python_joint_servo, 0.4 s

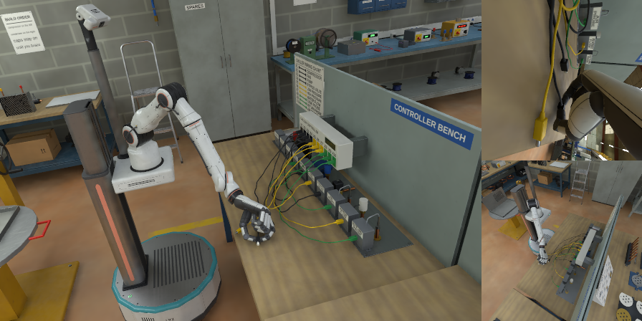R joints 48 49 106 32 -42 -64, 475 -591 8, -22 -76 -61, 96 -27 0, 1, tips 25 50 154, 26 83 156, 9 62 91, -14 58 82, -30 58 74. Torso joints 546. Base. Camera 284 -1569 912, 14 87 -47, 97 -22 -11
arm.servo_j([0.833, 0.847, 1.851, 0.566, -0.740, -1.122])
arm.gripper.move(0.001)
arm.move_thumb(0.025, 0.050, 0.154)
arm.move_index(0.026, 0.083, 0.156)
arm.move_middle(0.009, 0.062, 0.091)
arm.move_ring(-0.014, 0.058, 0.082)
arm.move_little(-0.030, 0.058, 0.074)
torso.move(0.546)
base.move(0.000, 0.000, 0.000)

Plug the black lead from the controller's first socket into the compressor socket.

arm.servo_j([0.821, 0.738, 1.931, 0.534, -0.714, -1.128])
arm.gripper.move(0.000)
arm.move_thumb(0.025, 0.057, 0.151)
arm.move_index(0.027, 0.075, 0.152)
arm.move_middle(0.009, 0.065, 0.088)
arm.move_ring(-0.015, 0.060, 0.079)
arm.move_little(-0.030, 0.059, 0.072)
